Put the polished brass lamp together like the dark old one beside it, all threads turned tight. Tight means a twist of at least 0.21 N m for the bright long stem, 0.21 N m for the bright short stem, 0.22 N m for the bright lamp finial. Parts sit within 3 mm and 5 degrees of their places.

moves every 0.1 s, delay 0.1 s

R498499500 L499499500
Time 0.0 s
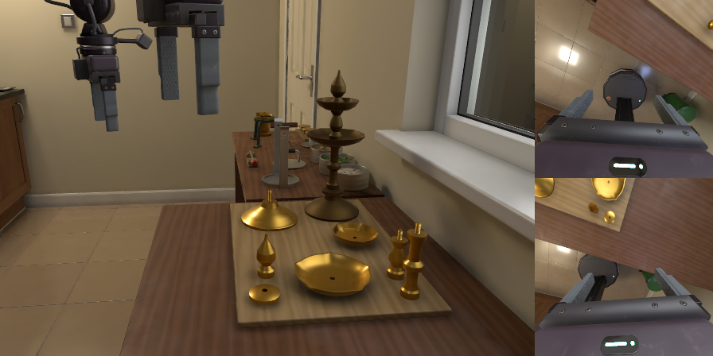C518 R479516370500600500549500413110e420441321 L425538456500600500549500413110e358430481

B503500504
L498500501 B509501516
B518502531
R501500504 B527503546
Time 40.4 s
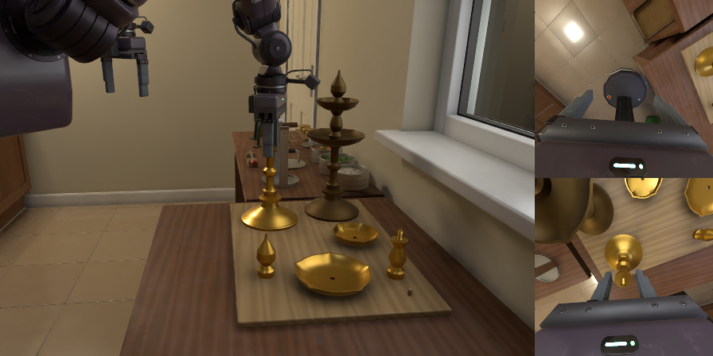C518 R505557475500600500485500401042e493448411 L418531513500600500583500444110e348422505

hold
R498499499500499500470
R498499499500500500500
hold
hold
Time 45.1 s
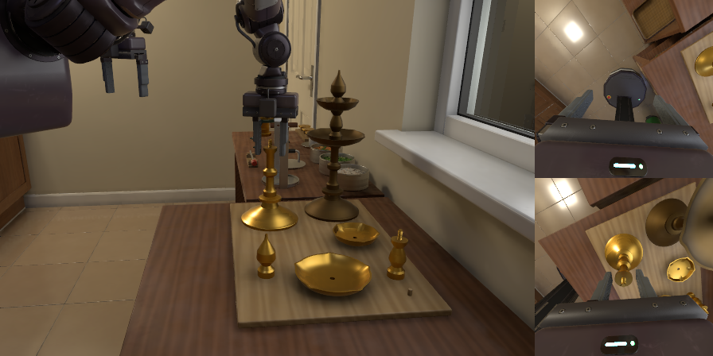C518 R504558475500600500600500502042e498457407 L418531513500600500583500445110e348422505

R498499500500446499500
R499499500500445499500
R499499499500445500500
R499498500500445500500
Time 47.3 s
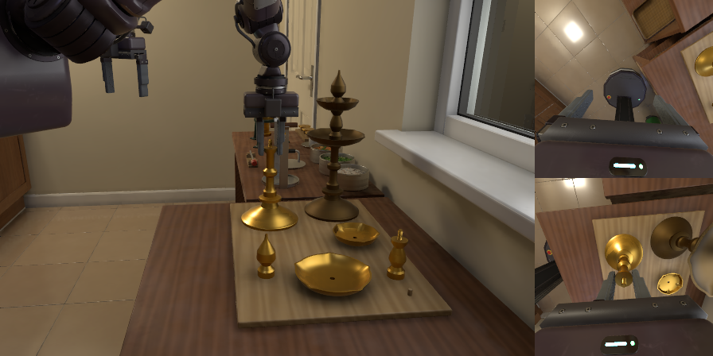C518 R504558476500600500600500500029e499457407 L418531513500600500583500444110e348422505

R499502499500553500500
R499502499500536500500e504509500
R499502499500519500500
hold
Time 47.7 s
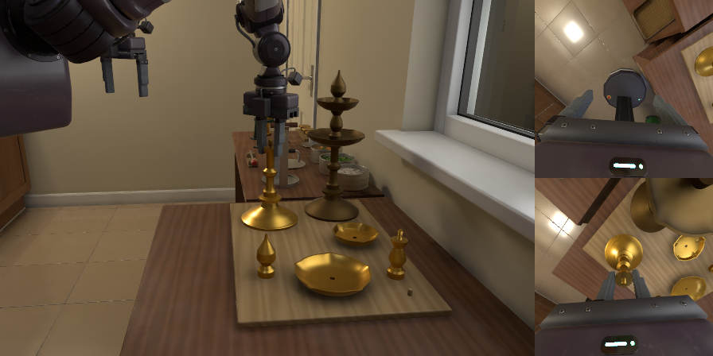C518 R504558476500600500581500441030e500461406 L418531513500600500583500444110e348422505

R499502499500503500500
hold
hold
R499502499500501500513
hold
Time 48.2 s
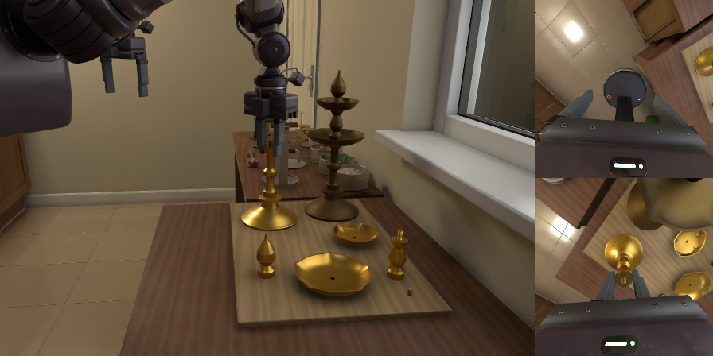C518 R504558476500600500579500438029e500461406 L418531513500600500583500445110e348422505

hold
hold
hold
hold
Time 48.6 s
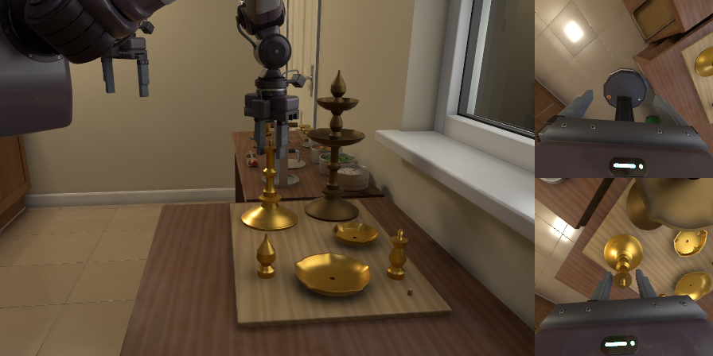C518 R505559475500600500578500438042e501462406 L419531513500600500583500444110e348422505

hold
hold
hold
hold
hold
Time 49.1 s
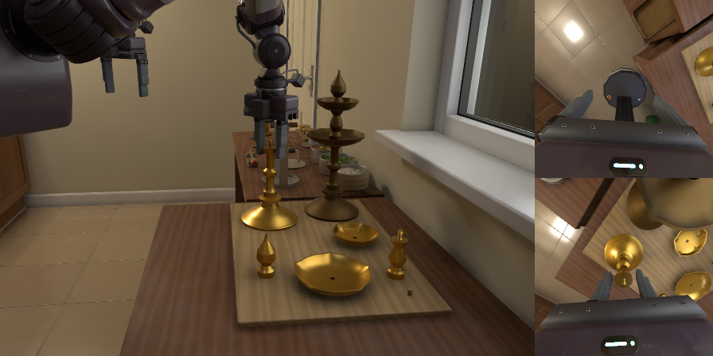C518 R505559475500600500578500438042e500462406 L418531513500600500583500444110e348422505

R498490500500495500500
R498481500500489500500
R498476499500486499500
R499476497500483500471
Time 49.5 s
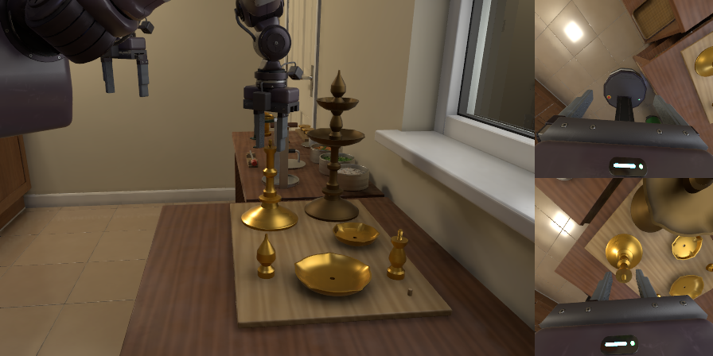C518 R504552475500600500586500449042e499459405 L418531513500600500583500444110e348422505

R500485490501472503500e495492491
R501497481501460506500e497499485
R502510473500452508500
R503520469499450509500
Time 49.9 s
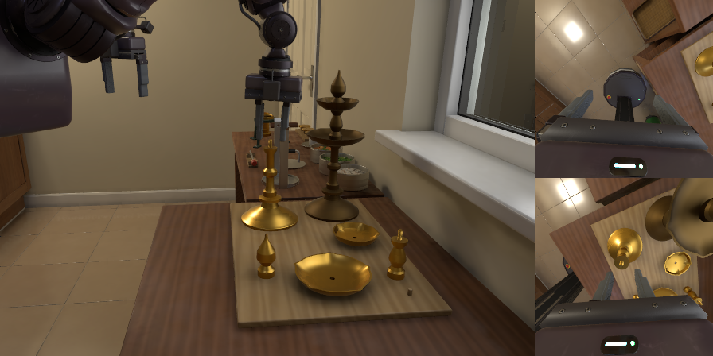C518 R505549470494600500600506492031e498457400 L418531513500600500583500445110e348422505

R503523467498450509500
R502524466496450509500
R503523466494450508500
R504523466492450506500
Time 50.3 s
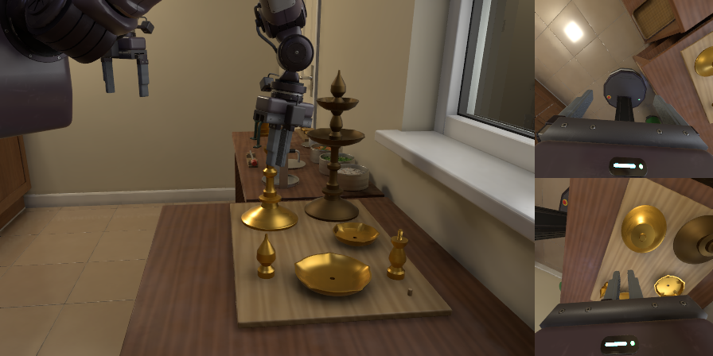C518 R507560455484598487576521562013e498458399 L419531513500600500583500445110e348422505

R506523465491450505500
R507523465491450504500
R509522466491450501500e500499522
R510522467491450499500e503506514
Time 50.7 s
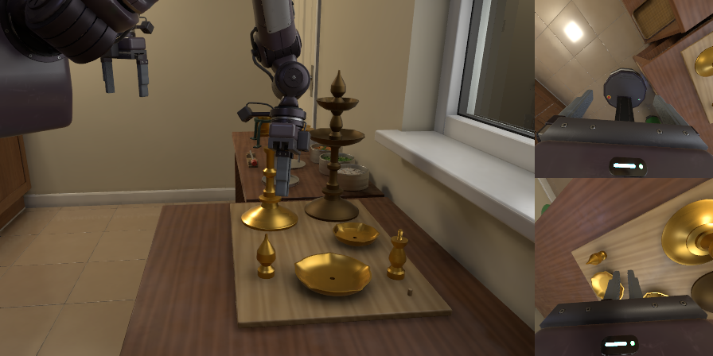C518 R510571440496593465512536593013e497454411 L418531514500600500583500445110e348422505

R510522468490450498500e503506513
R510522470491452497500e506512503
R510523475493462496500e508515498
R510523480496474496500e507515500
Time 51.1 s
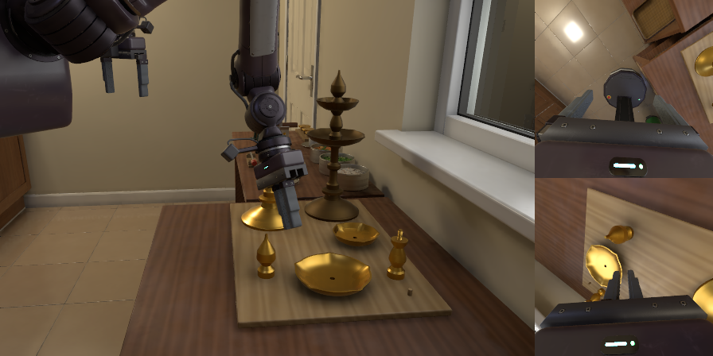C518 R515581427527587460450548572013e499457414 L418531514500600500583500444110e348422505

R508518487498486498500
R505512493
R503506497
R500501499
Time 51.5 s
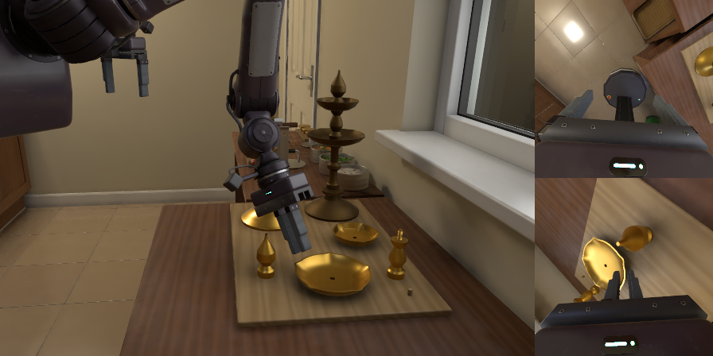C518 R518589421536586463440552561013e501463414 L419531514500600500583500444110e348422505

hold
hold
hold
R501504498
R502510496
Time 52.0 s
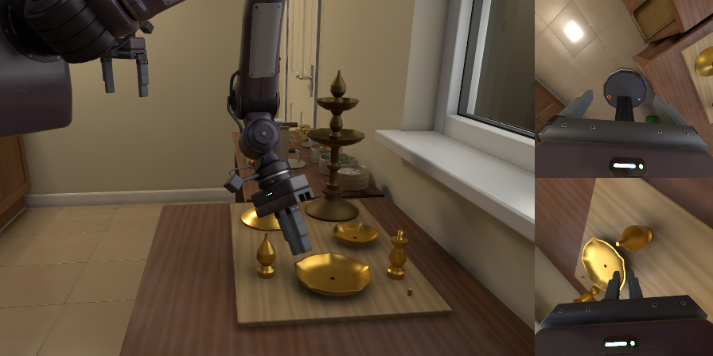C518 R519589421536586463440552561013e501463414 L418531513500600500583500445110e348422505

R503511496
R502508497
R501503498
R499500499
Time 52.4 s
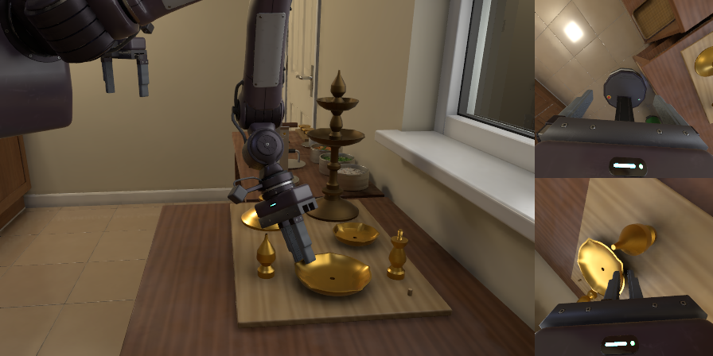C518 R520593420536586463440552561013e503466415 L419531513500600500583500444110e348422505

hold
hold
R499499500500500500487
hold
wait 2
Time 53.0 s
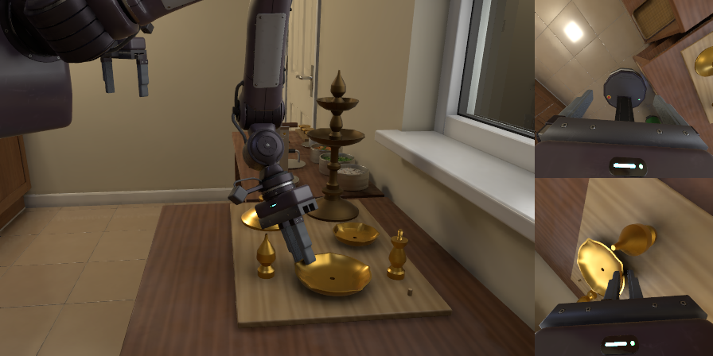C518 R520593420536586463440552561013e503466415 L418531513500600500583500445110e348422505

hold
hold
R498500499501500500500
hold
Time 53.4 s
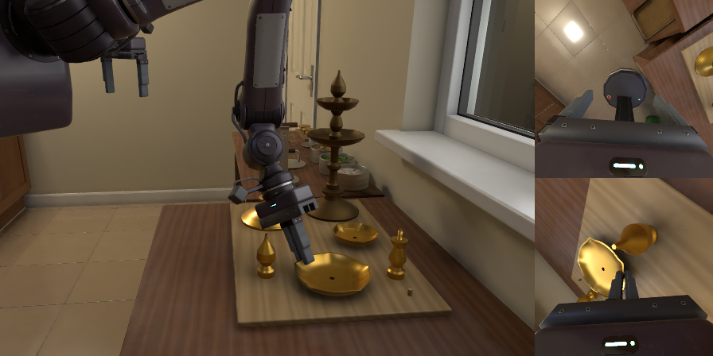C518 R520593420536585462440552560004e503466415 L418531513500600500583500445110e348422505

hold
hold
R498483499501511500500
R496467498501523500500
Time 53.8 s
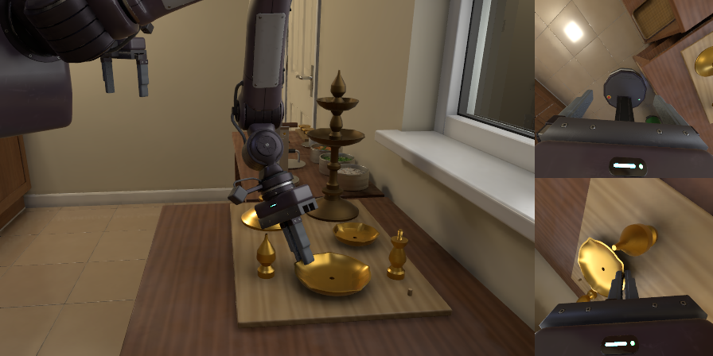C518 R520591420533586461443551564004e502465414 L419531514500600500583500445110e348422505

R496458497500536499500
R494457498499547499500e494487494
R492458503499552499500e493485505
R492461508498553499500e492483513
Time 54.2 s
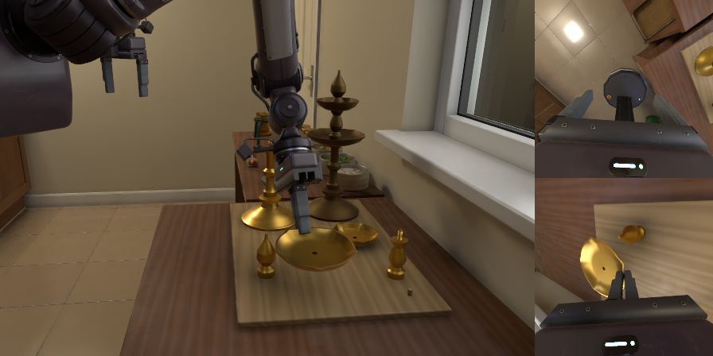C518 R518576419507586450486550585004e500460408 L418531513500600500583500444110e347422505

R492464515498553500500e493486516
R491466521498553500500e495490513
R492469529498553500500e497494510
R492471533498553501500e498496506
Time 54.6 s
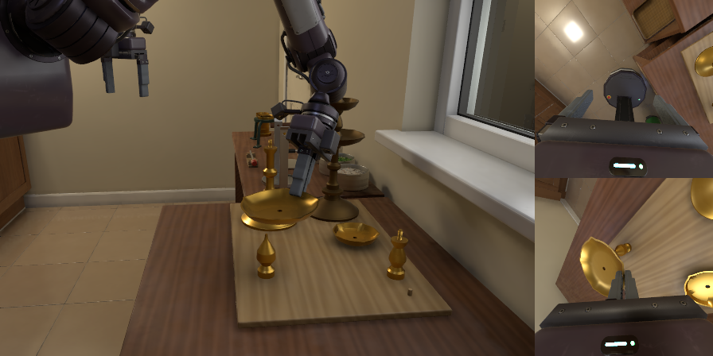C518 R515562427468586459552552568004e497454411 L419531514500600500583500445110e347422505

R493472536498553502500e499498495
R494473539499553502500e500502479
R495474540500553502500e501511460
R496474538500552502500
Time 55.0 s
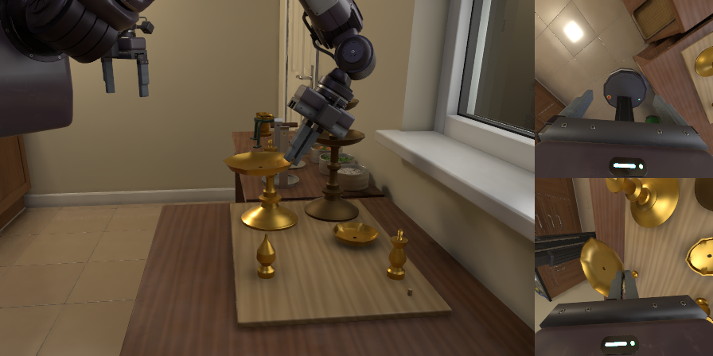C518 R513551444447585495584553510004e496453405 L418531514500600500583500444110e348422505

R498475534501546503500
R499477529501540503500
R500481525501535502500
R499489518501525501500e499536480
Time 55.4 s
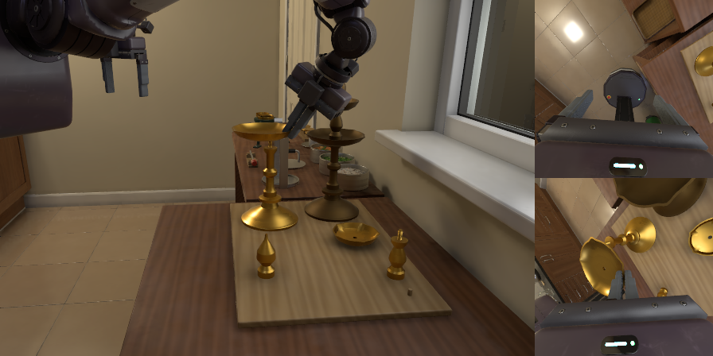C518 R513542458454584530571555456004e496468382 L418531513500600500583500444110e347422505

R498497511501516502500e500530490
R498500510501512501500e500522495
R498501509501511501500e494489493
R498503503501507501500e492474493
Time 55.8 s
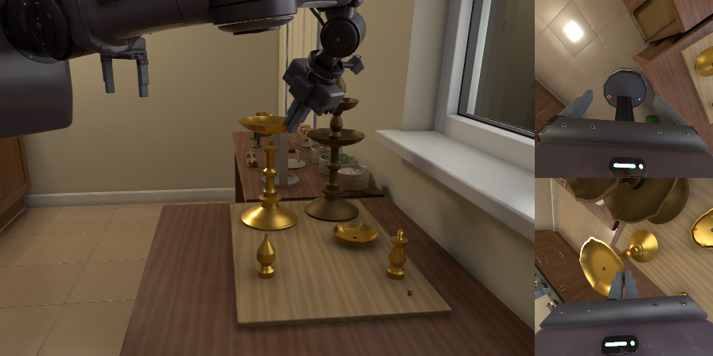C518 R513541465463583541557556440004e496483375 L419531514500600500583500445110e347423505

R497506498
R497505498
hold
R499499499
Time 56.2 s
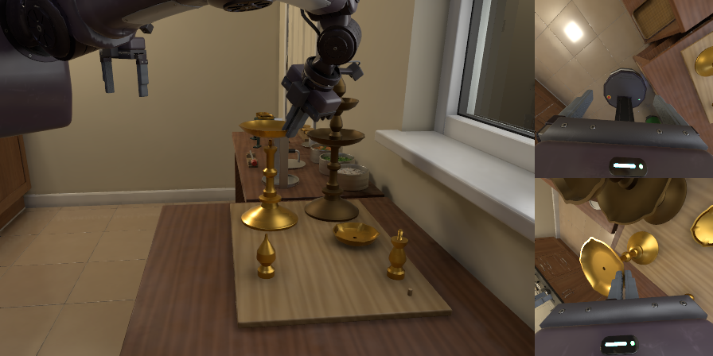C518 R513544465464583543554556437004e494477373 L418531513500600500583500445110e348422505

R498498499502500501500
hold
hold
R498501499501500499500
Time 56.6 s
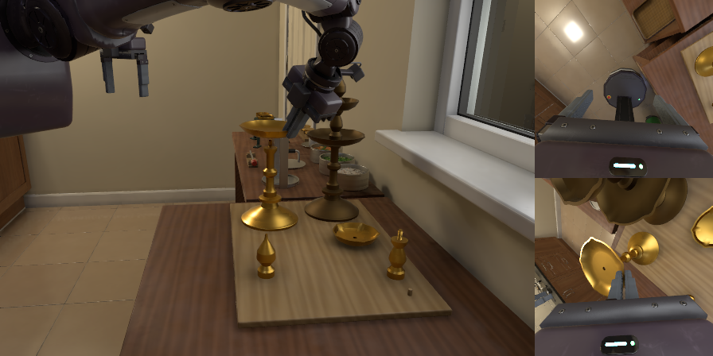C518 R513544465464582544554557438004e493477373 L418531513500600500583500444110e348422505

R498503500502500499500
R497504500
R498504499501500500500
R498505499
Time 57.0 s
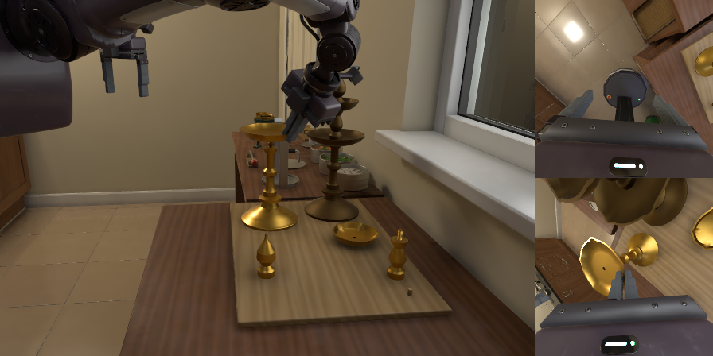C518 R513547465465582544555557438004e493477372 L418531513500600500583500445110e348422505

R498505500
R498507500
R498508499
R498505499
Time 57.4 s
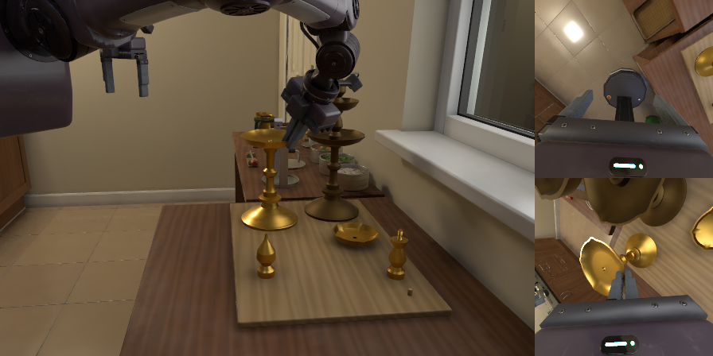C518 R513550465465583544555556438004e493478372 L418531513500600500583500444110e348422505

hold
hold
R497499500500500499510
R497499500500500499509
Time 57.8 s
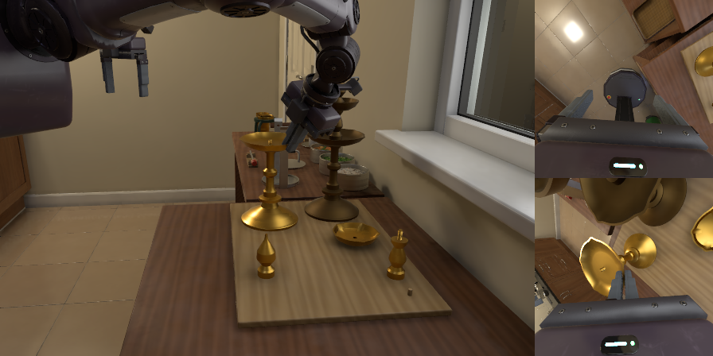C518 R513551465465583544555556438004e494478372 L418531513500600500583500444110e348422505

hold
R498500499
R499499498
R501493495
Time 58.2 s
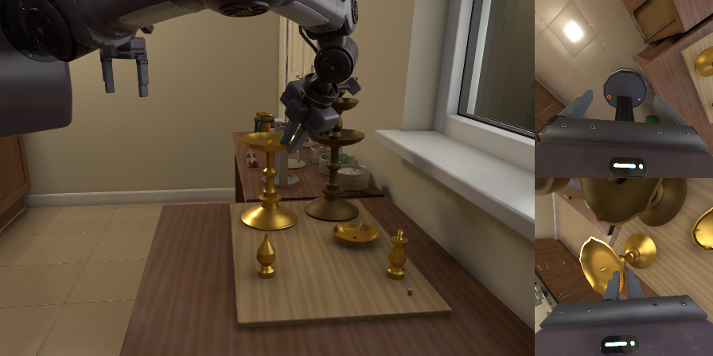C518 R513551465466583544555556438013e494478372 L418531514500600500583500445110e348422505

R503488492500499500529
R504490491500495500500e504507504
R504494490499491499500e508511510
R504497489498488498500e508500513
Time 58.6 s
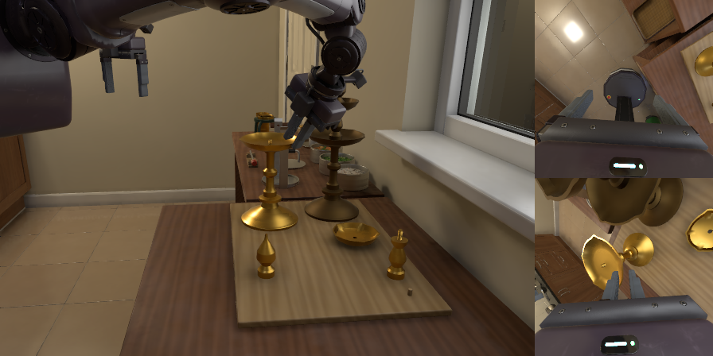C518 R515548462464583543558556441024e493478372 L418531513500600500583500445110e348422505

R504498489498488498500e505482516
R503497490499488499500e502470518
R503497490499487499500
R506500486498479496500
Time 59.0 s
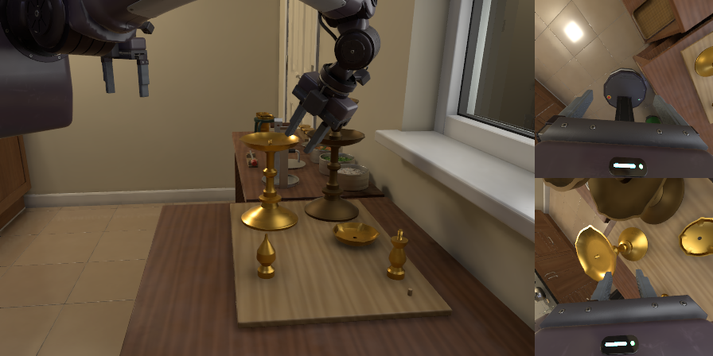C518 R518547457457585532571553454042e496469380 L418531513500600500583500444110e348422505

R510504481497468494500
R514507478497460494500
R517509476498455493500
R519509473500451491500
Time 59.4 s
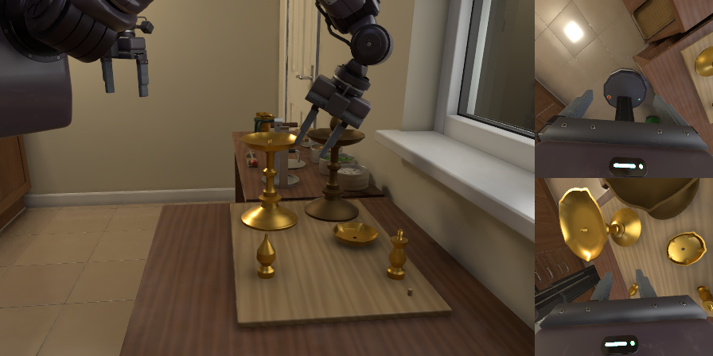C518 R524549449455589507588546491042e496455398 L418531513500600500583500444110e348422505

R521508472502449491500e493486540
R522509473503450491500e498497521
R522509475504450492500e503504501
R523509476506449493500e504505487
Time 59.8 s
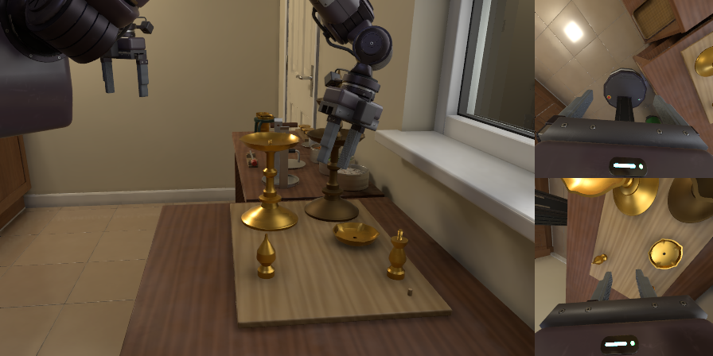C518 R533554438472594481574534558042e494449415 L418531514500600500583500444110e347422505

R523508477507449495500e500500483
R522508478507450496500
R521508480508450497500
R520508481509449499500
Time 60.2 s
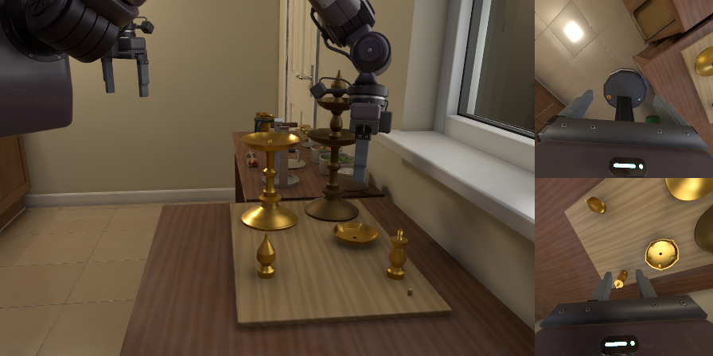C518 R544558428495598479514522597042e493448407 L419531513500600500583500444110e348422505

R520508482509449501500
R520509481508450502500
R519509481507450504500
R517509482506452504500
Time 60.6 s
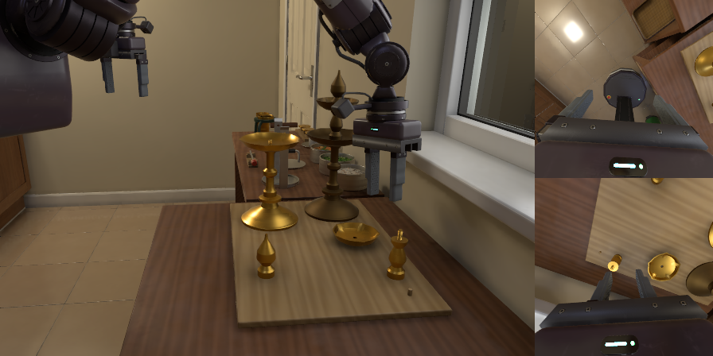C518 R553563420504600492442509581042e491447400 L418531513500600500583500445110e348422505

R512514485505461504500
R507518490503473503500
R503517495501487502500
R500512498500496500500
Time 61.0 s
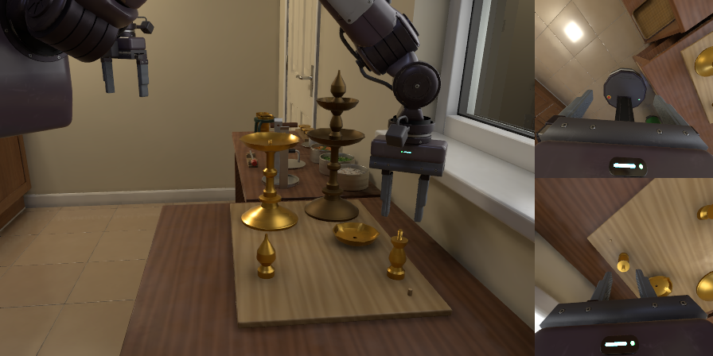C518 R559570414500600500409500542042e494451401 L418531513500600500583500445110e348422505

R498505500
R498500500
hold
hold
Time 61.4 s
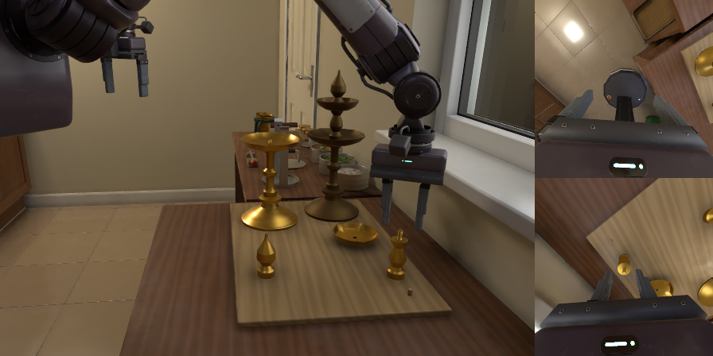C518 R559572414500600500409500540042e496454402 L418531513500600500583500444110e347422505

hold
hold
R498513500
R498528500
R498534499
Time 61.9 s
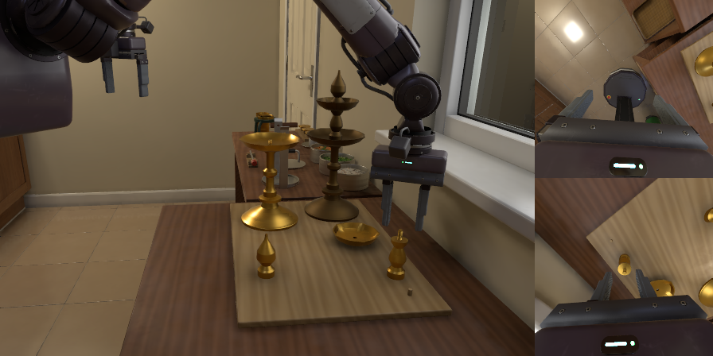C518 R559574415500600500409500540042e497455402 L418531513500600500583500444110e348422505

R499531499
R498524500
R498516500
R498507500
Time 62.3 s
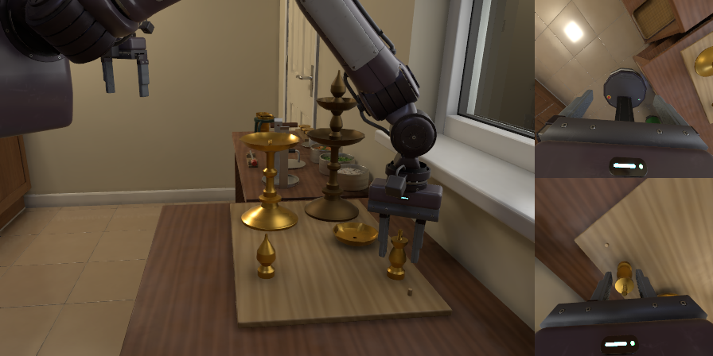C518 R559589414500600500409500541042e502466403 L419531513500600500583500444110e348422505

hold
hold
R499499500
hold
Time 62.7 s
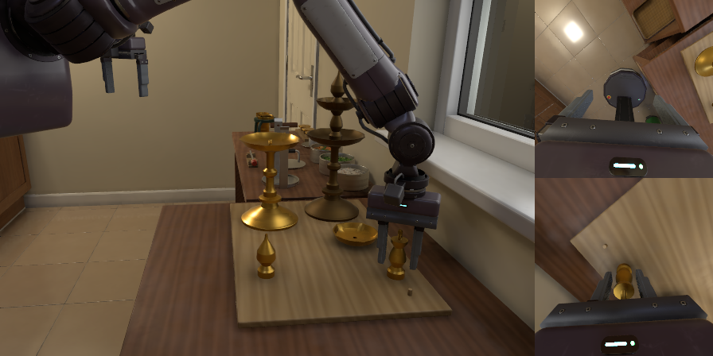C518 R559591414500600500409500541042e502466403 L418531513500600500583500445110e348422505

R498499500500500500460
R498498499500500500460
R498498499500500500460
hold
R499499500500500500461
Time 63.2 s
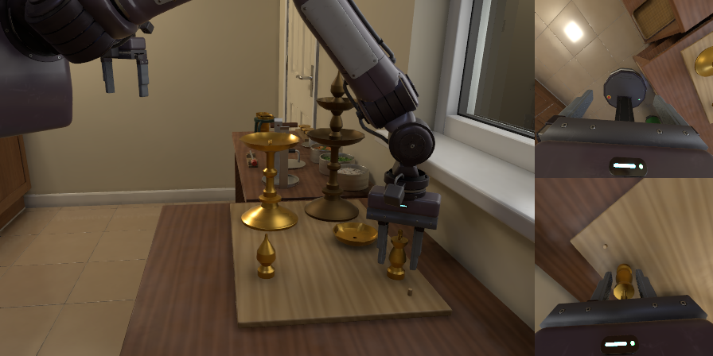C518 R559591414500600500409500541039e502466403 L418531513500600500583500444110e348422505

hold
hold
hold
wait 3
R499490500
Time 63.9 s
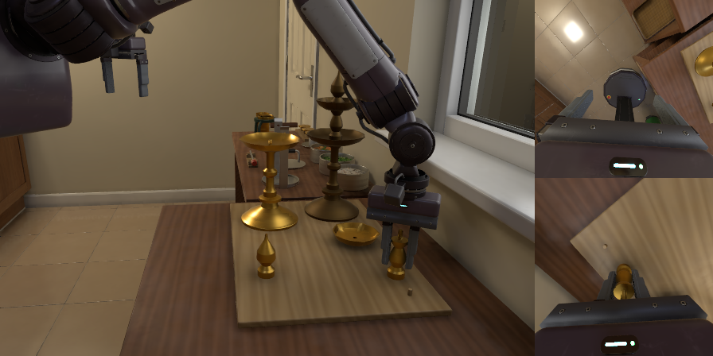C518 R559591414500600500409500541028e502466403 L418531513500600500583500444110e348422505

R499480500500498500500
R498467501500493500500
R494458504500486499500
R483456517500478500500
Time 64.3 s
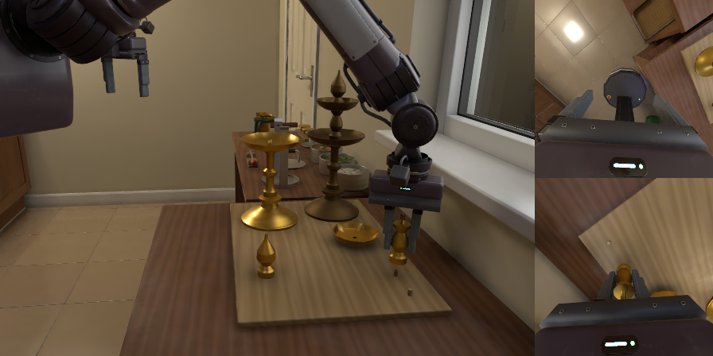C518 R559581415500600500406500534028e500461403 L419531513500600500583500445110e347422505

R471461531500471500500
R465465538500468500500e481471506
R464466539500467501500e483480493
R465466539500467501500e486486488
